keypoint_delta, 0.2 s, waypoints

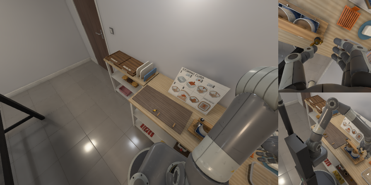R 664 637 65, 0 100 0, 92 0 -39, 49, tips 0 -36 176, 30 36 178, 0 37 178, -30 36 178. Base. Camera 836, 0 79 62, 100 0 0

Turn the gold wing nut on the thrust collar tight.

R499501523495500501503500497t500497500i500500500m500500500r500500500 B500500500
